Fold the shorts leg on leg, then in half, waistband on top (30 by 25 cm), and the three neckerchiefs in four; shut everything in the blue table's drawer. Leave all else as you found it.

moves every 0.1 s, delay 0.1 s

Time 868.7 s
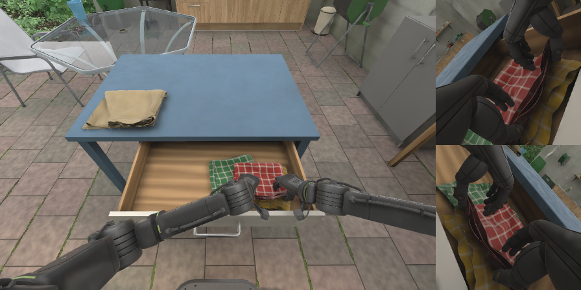C550 R554653323496600508455491589039t513513604i518564605m503565605r489566603l476566592e621576261 L528653324504600508453510413039t512487604i518436606m503435605r489437602l475435592e443618275 E500550

R500496497i500503500m500501500 L498497497501500499500
R500496497 L498496496501500499500r500497500
R501497497 L498496496
R501497497
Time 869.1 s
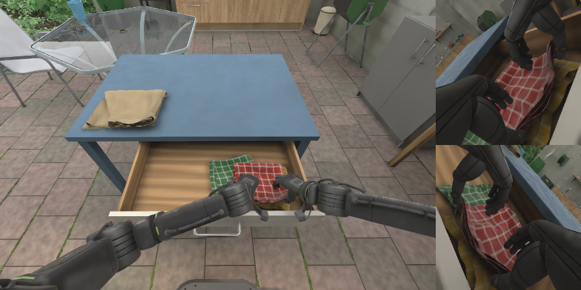C550 R554652322496600508455490589042t513512605i518567605m503567605r490567602l477569592e621575260 L527652323505599509453511413042t513488605i518433605m503433605r489433602l477432592e442619275 E500550

R501497497501500500500 L498497497501500500500
R500497498 L498497497
R500497498 L498497497501500499500
R499497498
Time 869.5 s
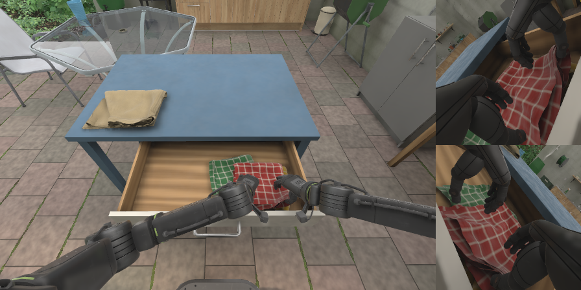C550 R555651322496599509455490588042t513512605i518567605m503567605r490567602l477569592e622574259 L527651322505599510453512413042t513488605i518433605m503433605r489433602l477432592e441619274 E500550

hold
L499499499
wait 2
R500496498501500501500 L499496498502500500500
R501492497503500502500 L498492497503500499500
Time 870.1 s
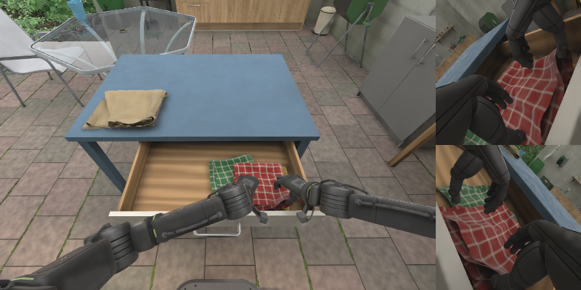C550 R555651321495599509455490588042t513512605i518567605m503567605r490567602l477569592e622574259 L527651322506599511453512413042t513488605i518433605m503433605r489433602l477432592e441619274 E500550

R501487496505500503500 L497487495504500498500
R501484495506500503500 L496484494505500497500
R501483494506500503500 L496483494505500497500
R502483494506500503500 L496483494505500497500
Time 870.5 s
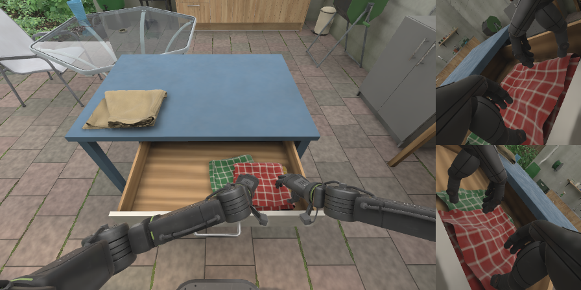C550 R555647320492599514455484588042t513512605i518567605m503567605r490567602l477569592e624572255 L526647321508599515453517413042t513488605i518433605m503433605r489433602l477432592e439619273 E500550

R502485495506499503500 L497484494505500497500
R501487496505500503500 L497487495505500498500
R500491497
L499495498
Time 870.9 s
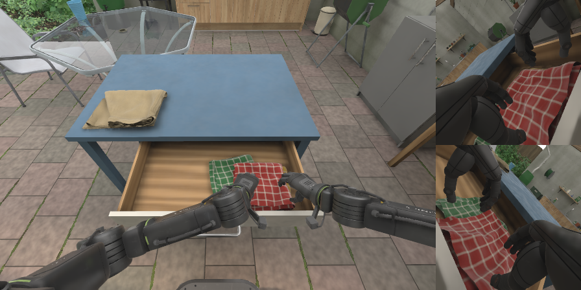C550 R556642319489597521455477586042t513512605i518567605m503567605r490567602l477569592e625570251 L525642319511597521454523415042t513488605i518433605m503433605r489433602l477432592e437620272 E500550

L499498499
hold
hold
R497495501502500500500t500497500i500502500m500503500r500503500l500503500 L494493503501500499500t500497500i500503500m500503500r500503500l500502500
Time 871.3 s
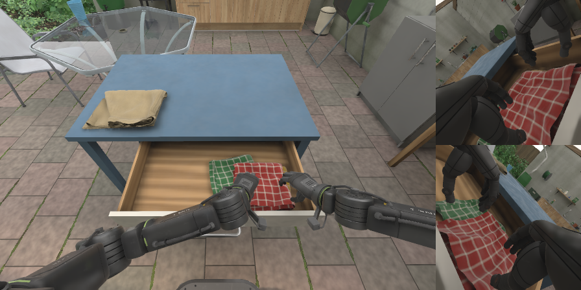C550 R556641319489597521456476586042t513512605i518567605m503567605r490567602l477569592e625570251 L525641319511597521454524415042t513488605i518433605m503433605r489433602l477432592e437620272 E500550

R495491504504500501500t500492500i500508500m500508500r500509500l500508499 L489486507501499499500t500491500i500508500m500508500r500509500l500508500e491494507
R492487507506501503500t500487500i500513500m500513500r500513500l500511498 L484478511502498499500t500488500i500512500m500512500r500512500l500511500
R490484509507501503500t500487500i500513500m500513500r500513500l500510497 L480474514502498499500t500488500i500512500m500512500r500512500l500511500
R487483511508502504500 L476470517502497499500t500491500i500509500m500508500r500506500l500508500
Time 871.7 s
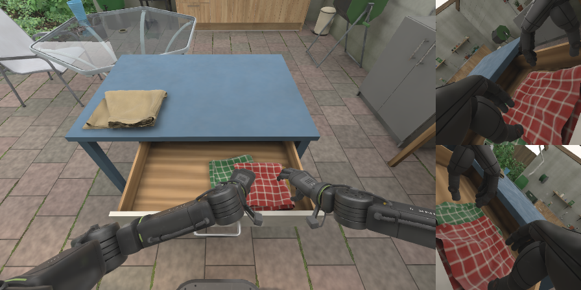C550 R554638321487595526457470585067t513500605i518580606m503579605r490580603l476581590e625570251 L521636323512597523455526414019t513477605i518445606m503445605r489445602l477443592e434618274 E500550

R485482512509502504500 L473469519503497498500t500495498i500503499m500501499r500506500l500506500
R483483512509502505500l500502499 L470469522503496498500t500499500i500502500m500502500r500503500l500502500
R481485513510502505500 L468470524503496498500t500499500i500501500m500501500r500503500l500502500
R479488514511502505500 L466472526503496499500t501492498i499505499m500503499
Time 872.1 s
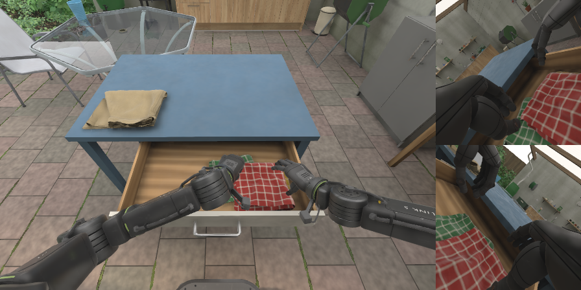C550 R549632326482592536461460583074t513496605i518583605m503583605r490583602l477581589e624573253 L512626330513596527459529414011t513473604i518449605m503449605r489450602l477448592e428614277 E500550

R477491514511502505500 L464474528502495499500t500499500i500502500m500502500e476484511
R476492515511502505500 L462475529502495500500t500498500i500501500m500501500
R474493514511502505500 L461477530502494500500t500492497i500504498m500502499
R473494514511502504500 L461478531502494500500t499500500i500501500m500501500
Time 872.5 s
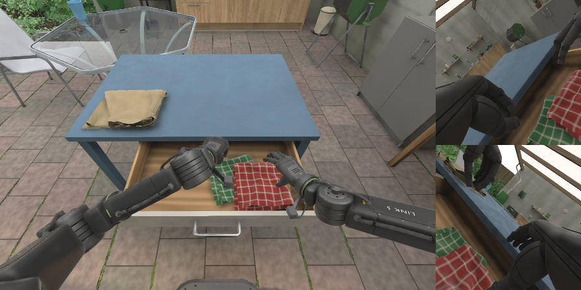C550 R541629332478585548465448578074t513496605i518583605m503583605r490583602l477582589e621580256 L500617340512595529464531412003t513467603i518453604m503451605r489451602l477449592e420609280 E500550

R473495514511503504500e483525515 L461480531502494499500t500495498i500503499m500502499
R473496513510502504500 L462483531501495499500t501490496i500506498m500503499
R473497513509502504500 L463485530501495500500t500502501i500499501m500499501
R474497511509502504500 L466488528501496500500t501498500i500501500m500500501
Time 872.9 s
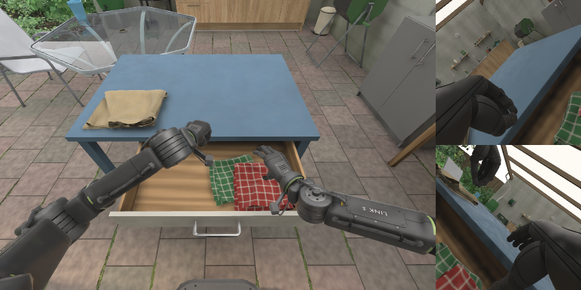C550 R532628337476578558470438572074t513496605i518583605m503583605r490583602l477582589e615589261 L488612350511594531470533411000t513463602i518454604m503453604r489451602l477449592e413604282 E500550

R476498510508502504500 L468490526501496500500t500507503i500497501m500499501
R479498509507502503500 L472493523501496500500
R482499507506501503500 L477494519501496500500
R488500504 L485497512
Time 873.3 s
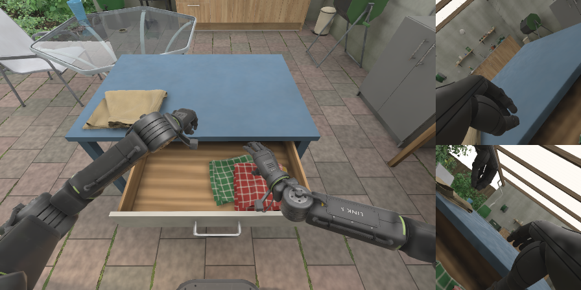C550 R525628340474572564474431567074t513496605i518583605m503583605r490583602l477582589e609596264 L478609359509594532474534410005t513469605i518452605m503452605r489451602l477449592e409601282 E500550

L492498506501499500500
R498499500
hold
hold
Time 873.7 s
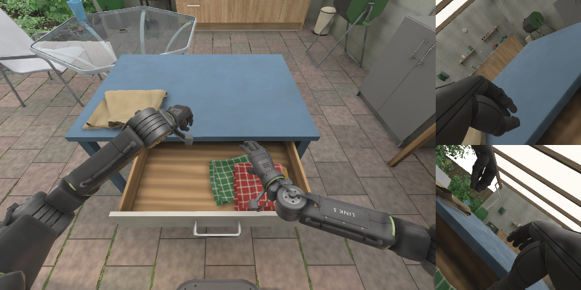C550 R523628341474571566474429566074t513496605i518583605m503583605r490583602l477582589e608597264 L476609361509594533474534410005t513470605i518451605m503452605r489451602l477449592e409600282 E500550

hold
hold
R500500499 L501500499
R501500500
L501500498
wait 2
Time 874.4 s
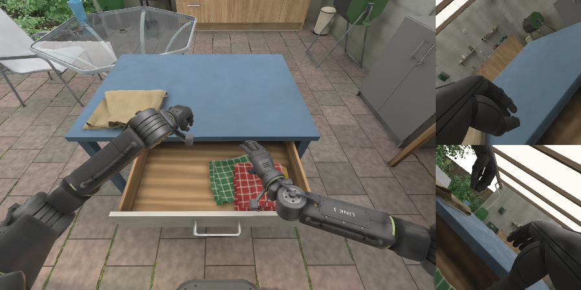C550 R524628341474571566474429566074t513496605i518583605m503583605r490583602l477582589e608597264 L477609360509594533474534410005t513470605i518451605m503452605r489451602l477449592e409600282 E500550

hold
B500501500
B500508500
B501522500
B502537500
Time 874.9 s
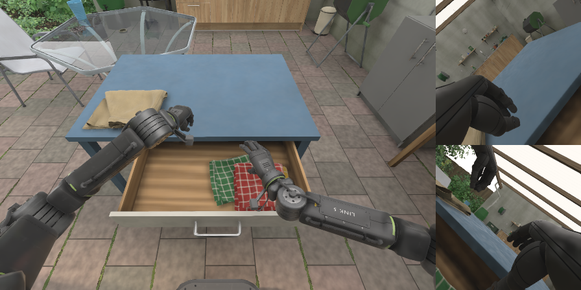C550 R523628341473571566475429566074t513496605i518583605m503583605r490583602l477582589e604597264 L476609360508594533474534410005t513470605i518451605m503452605r489451602l477449592e406600282 E500550

B503550500
B503557500
B503559500
B502554500
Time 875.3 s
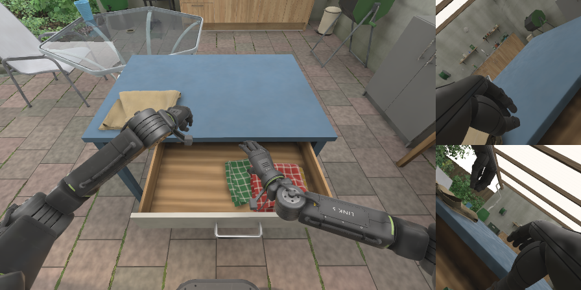C550 R524628341474571566474429566074t513496605i518583605m503583605r490583602l477582589e605597264 L476609360509594533475534410005t513470605i518451605m503452605r489451602l477449592e406600282 E500550

B502546500
B502533500
B501518500
hold
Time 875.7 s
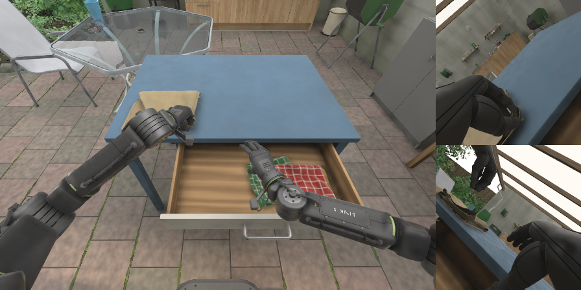C550 R525628341474571566474429566074t513496605i518583605m503583605r490583602l477582589e609597264 L477609360509594533475534410005t513470605i518451605m503452605r489451602l477449592e410600282 E500550

hold
hold
hold
L497500500
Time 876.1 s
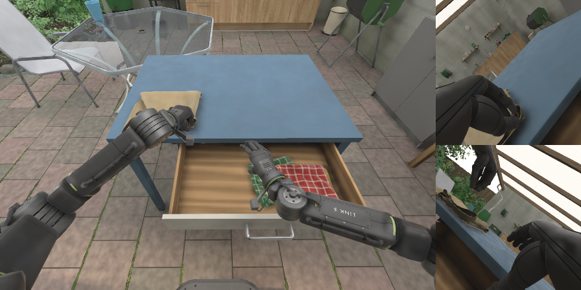C550 R523628341474571566474429566074t513496605i518583605m503583605r490583602l477582589e607597264 L476609360509594533474534410005t513470605i518451605m503452605r489451602l477449592e408600282 E500550

hold
hold
hold
L497499507
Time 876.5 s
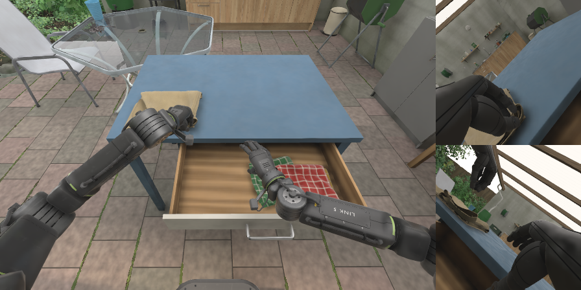C550 R524628341474571566474429566074t513496605i518583605m503583605r490583602l477582589e608597264 L477609361509594533474534410005t513470605i518451605m503452605r489451602l477449592e409600282 E500550

L493500515499500500500
L490500524499499500500
L488501529498499500500
L487501533498499501500
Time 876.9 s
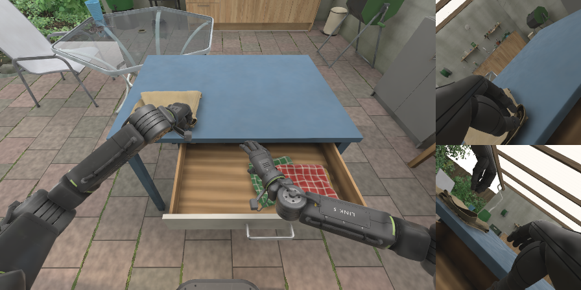C550 R524628341474571566474429566074t513496605i518583605m503583605r490583602l477582589e608597264 L475609366509594532475533409005t513470605i518451605m503452605r489451602l477449592e410599285 E500550

L486502536498499501500
L485504538498499501500
L484505539498499500500
L484506540498499500500
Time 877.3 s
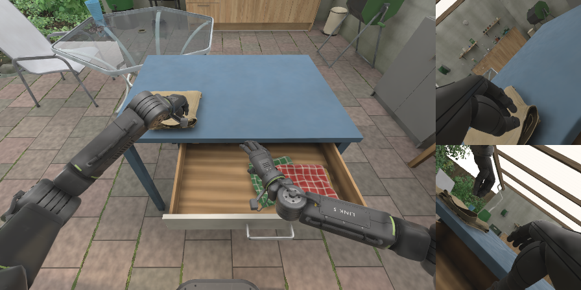C550 R524628341474571566474429566074t513496605i518583605m503583605r490583602l477582589e608597264 L470611378508595529475530408005t513470605i518451605m503452605r489451602l477449592e413595290 E500550

L484507540498499501500
L485509539498498501500
L485510538498498501500
L485512537497498501500
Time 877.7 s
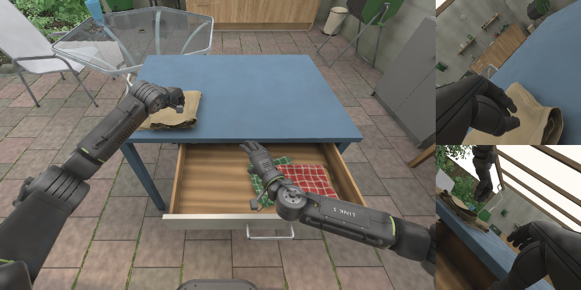C550 R524628341474571566474429566074t513496605i518583605m503583605r490583602l477582589e608597264 L465613392507596526476527407005t513470605i518451605m503452605r489451602l477449592e419591296 E500550

L485515536497499501500
L487519533497499501500
L489523529497498501500
L492525520
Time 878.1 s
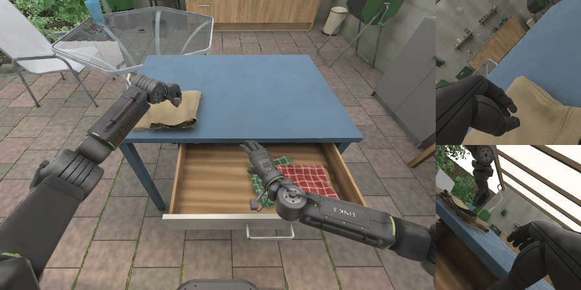C550 R524628341474571566474429566074t513496605i518583605m503583605r490583602l477582589e608597264 L460619404506597522477523405005t513470605i518451605m503452605r489451602l477449592e428585302 E500550

L496527512499499501500
L498527505
L499526501
L499518499
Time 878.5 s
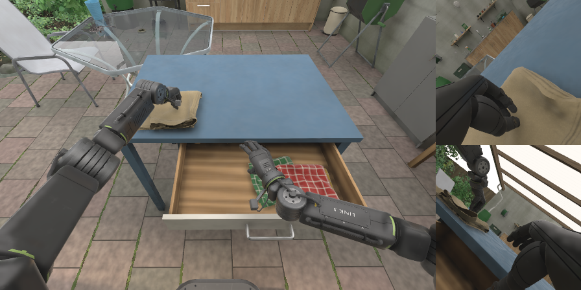C550 R524628341474571566474429566074t513496605i518583605m503583605r490583602l477582589e608597264 L459628408505598520478521405005t513470605i518451605m503452605r489451602l477449592e435583305 E500550

hold
hold
hold
L500499498
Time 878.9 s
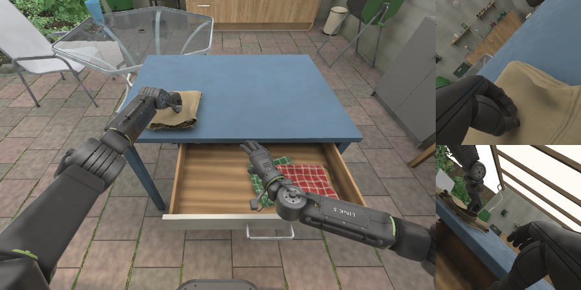C550 R524628341474571566474429566074t513496605i518583605m503583605r490583602l477582589e608597264 L459632408505598521478521405005t513470605i518451605m503452605r489451602l477449592e436584305 E500550

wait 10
L499500499496500501500
L500502499493500501500
L500502500492500502500
L501502498494500502500
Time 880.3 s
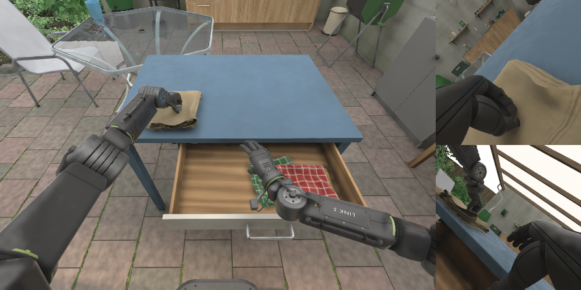C550 R524628341474571566474429566074t513496605i518583605m503583605r490583602l477582589e608597264 L459632409504599516478517404005t513469605i518451605m503452605r489451602l477449592e441579307 E500550

L501500497496500501500
Lt500501500
hold
hold
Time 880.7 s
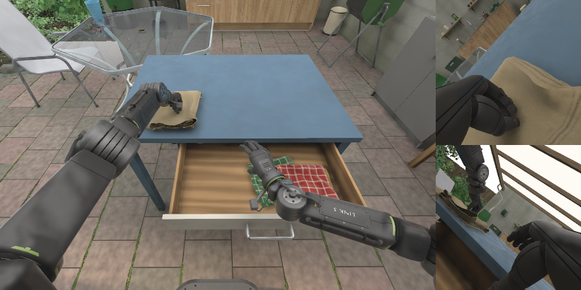C550 R524628341474571566474429566074t513496605i518583605m503583605r490583602l477582589e608597264 L459633409503599512478512403005t512469605i518451605m503452605r489451602l477449592e446574309 E500550

hold
L501499497
L504499496
L507499495t500502500
L508500494
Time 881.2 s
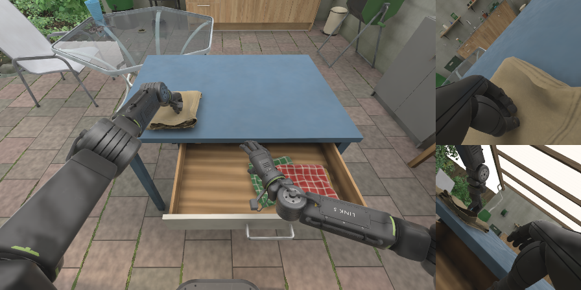C550 R524628341474571566474429566074t513496605i518583605m503583605r490583602l477582589e608597264 L460633408503599511478512403006t512470604i518451605m503452605r489451602l477449592e445576308 E500550

L510500493
L510500493t501501500
L510500494
L510499494
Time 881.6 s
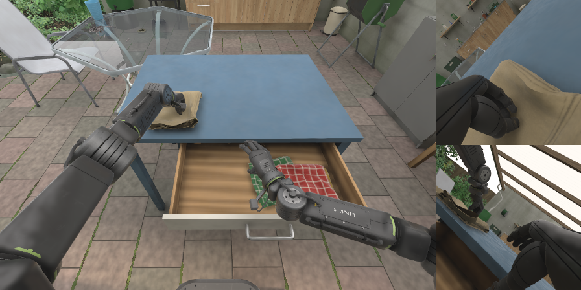C550 R524628341474571566474429566074t513496605i518583605m503583605r490583602l477582589e608597264 L463633407503599511478512403006t512470604i518451605m503452605r489451602l477449592e443580307 E500550

L509499495
L508499495
Lt502501501
hold
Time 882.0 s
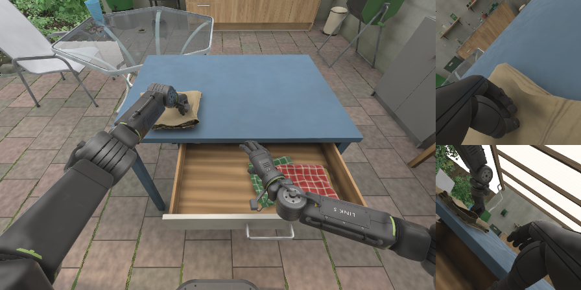C550 R524628341474571566474429566074t513496605i518583605m503583605r490583602l477582589e608597264 L465633406503599511478512403006t512470604i518451605m503452605r489451602l477449592e442581307 E500550

hold
hold
L498500499
L495500500
L493499500
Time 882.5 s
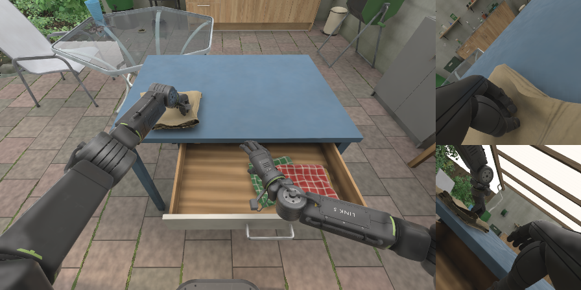C550 R524628341474571566474429566074t513496605i518583605m503583605r490583602l477582589e608597264 L466633406503599511478512403006t513470605i518451605m503452605r489451602l477449592e442581307 E500550

L491499501t501500500
L489500501
L489500501t499500500
L489500501t498500500
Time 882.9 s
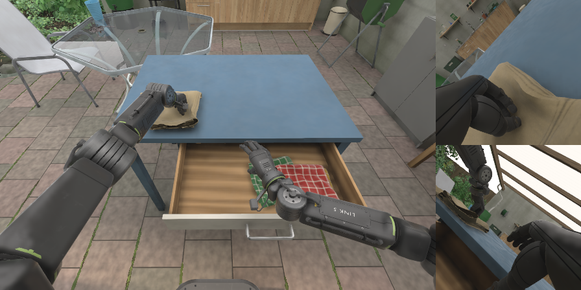C550 R524628341474571566474429566074t513496605i518583605m503583605r490583602l477582589e608597264 L463633407503599511478512403006t515470605i518451605m503452605r489451602l477449592e443579307 E500550

L489499501
L490499501t497501500
L491499500
hold
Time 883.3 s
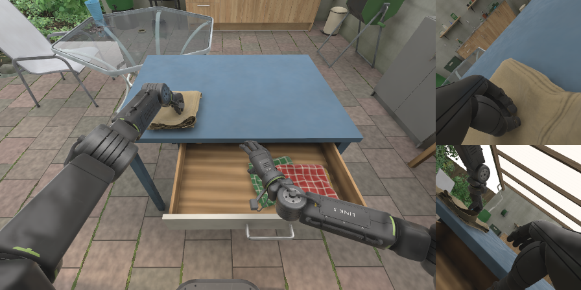C550 R524628341474571566474429566074t513496605i518583605m503583605r490583602l477582589e608597264 L460633408503599511478512403006t513470604i518451605m503452605r489451602l477449592e445576308 E500550

Lt498501500
L499500498
hold
hold
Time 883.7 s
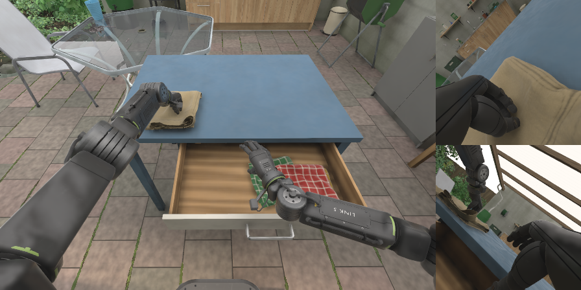C550 R524628341474571566474429566074t513496605i518583605m503583605r490583602l477582589e608597264 L459633408503599511478512403006t513470604i518451605m503452605r489451602l477449592e446575309 E500550

hold
hold
L498491497502500500500
L498483495504500499500e463522490
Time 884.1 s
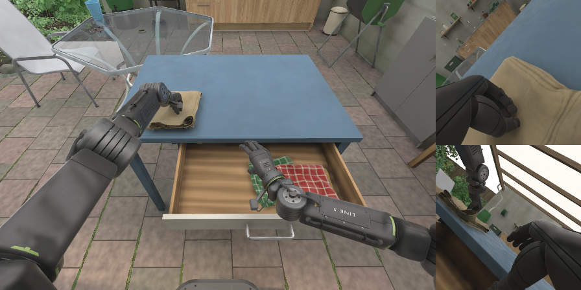C550 R524628341474571566474429566074t513496605i518583605m503583605r490583602l477582589e607597264 L459633409503599511478512403006t513470604i518451605m503452605r489451602l477449592e445575309 E500550

L497477492507500499500
L498474489508502498500t501500500
L497473487507506497500
L496473486506510497500
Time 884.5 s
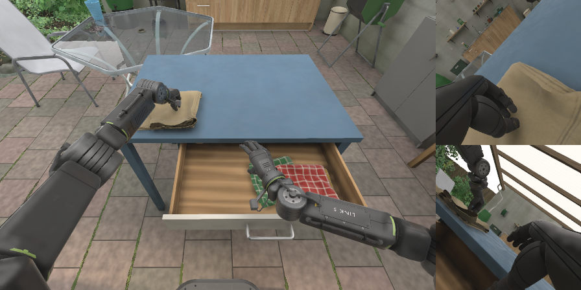C550 R524628341474571566474429566074t513496605i518583605m503583605r490583602l477582589e608597264 L458626407504598519477519404006t512470604i518451605m503452605r489451602l477449592e430583304 E500550

L493473484505514497500
L490474481505515497500
L487475477505516497500
L485476474506517497500
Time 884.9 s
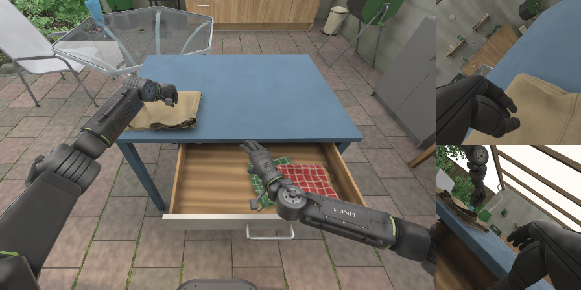C550 R524628341474571566474429566074t513496605i518583605m503583605r490583602l477582589e608597264 L456617402510597524465525410006t513470604i518451605m503452605r489451602l477449592e419585299 E500550

L484479472505517497500
L483482470505516497500
L483486470505515497500
L483490471504514497500
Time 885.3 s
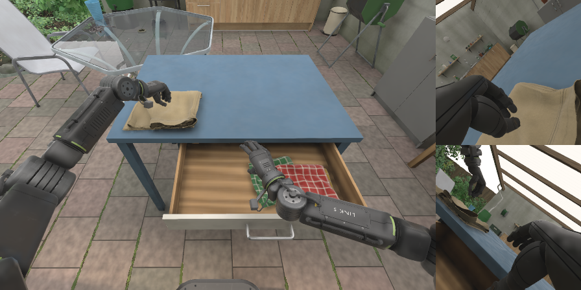C550 R524628341474571566474429566074t513496605i518583605m503583605r490583602l477582589e608597264 L451610393517595527450532420006t513470604i518451605m503452605r489451602l477449592e408587292 E500550

L484493474504512497500e477501481
L487496477503510498500
L491498484
hold
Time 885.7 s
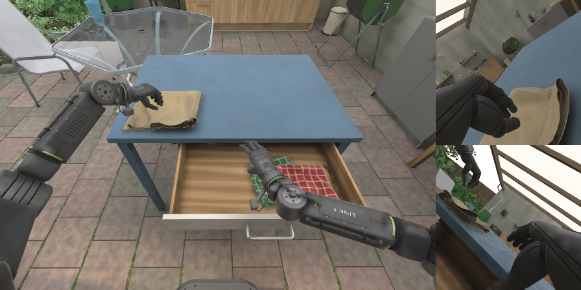C550 R524628341474571566474429566074t513496605i518583605m503583605r490583602l477582589e608597264 L446608385523593529440537429006t513470604i518451605m503452605r489451602l477449592e401587286 E500550

hold
hold
hold
hold
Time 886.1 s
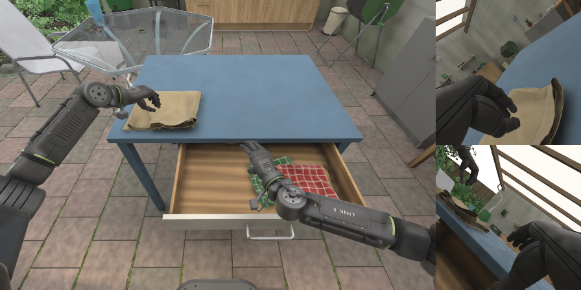C550 R524628341474571566474429566074t513496605i518583605m503583605r490583602l477582589e608597264 L445608384524593528440537429006t513470604i518451605m503452605r489451602l477449592e400587285 E500550

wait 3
L504500504499498500500
L508500509498496501500
L512500515497493502500
L513501517496491502500
L515503519496489502500
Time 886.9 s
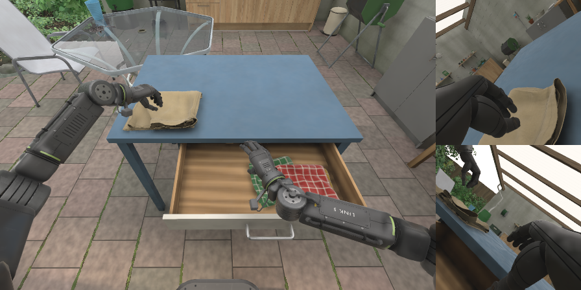C550 R524628341474571566474429566074t513496605i518583605m503583605r490583602l477582589e608597264 L448609387522594527443534426006t513470604i518451605m503452605r489451602l477449592e404586289 E500550

L515505520495488503500
L515508520495487503500
L515510520494487503500
L515513519494486503500
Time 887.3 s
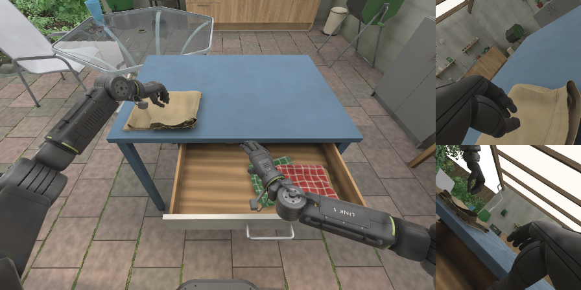C550 R524628341474571566474429566074t513496605i518583605m503583605r490583602l477582589e608597264 L453611394516596523453528417006t513470604i518451605m503452605r489451602l477449592e412585296 E500550

L514515518494486504500
L512517516495486504500
L510519514495486504500
L509519512495486503500
